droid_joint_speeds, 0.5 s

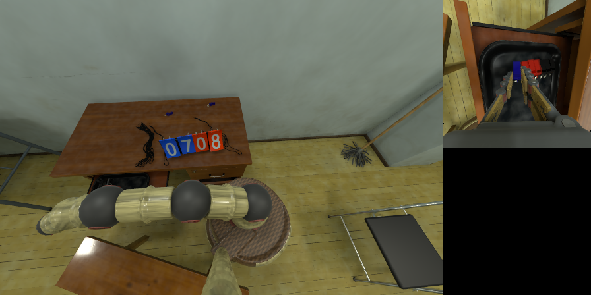R joints -56 62 14 52 -37 49 -159, 594 607 37, 45 -14 -88, 74 -49 45, 19. Torso joints 117. Base. Camera 29 158 937, 39 -32 -86, -63 -78 1

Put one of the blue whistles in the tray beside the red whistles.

[0.00, 0.01, -0.01, -0.01, 0.01, 0.01, -0.02, 0.76, 0.000, 0.000, 0.000, 0.000]
